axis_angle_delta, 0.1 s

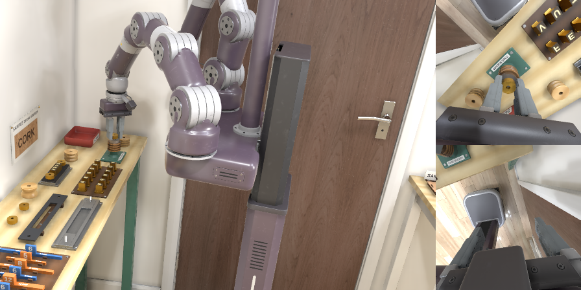R 217 -298 1008, 1 0 -100, 0 -100 0, 94. L 400 -167 905, 0 1 -100, 72 69 1, 24. Base. Camera -162 1267 1529, 13 -92 -38, -97 -19 12

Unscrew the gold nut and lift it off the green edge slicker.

right position: 0.0 0.0 0.0
left position: 0.0 0.0 0.0; rotation: -0.01 -0.01 1.00 28.0; gripper: 0.0
base: 0.0 0.0 0.0
